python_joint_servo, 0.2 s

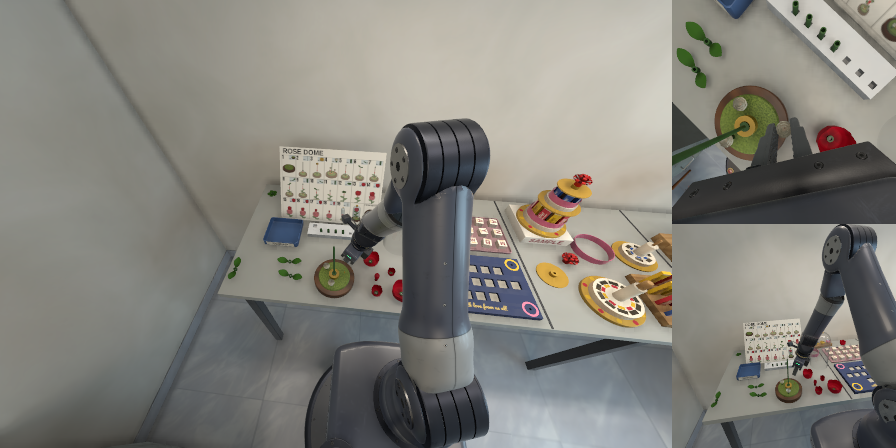R joints -16 43 107 35 21 -76, 451 158 82, 15 26 -95, 87 -50 0, 20. Torso joints 538. Base. Head 6 50. Camera 18 162 779, 63 6 -77, 10 -100 0
arm.servo_j([-0.272, 0.747, 1.863, 0.614, 0.373, -1.333])
arm.gripper.move(0.020)
torso.move(0.538)
base.move(0.000, 0.000, 0.000)
head.move(0.099, 0.878)

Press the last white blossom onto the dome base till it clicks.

arm.servo_j([-0.277, 0.741, 1.880, 0.650, 0.406, -1.514])
arm.gripper.move(0.019)
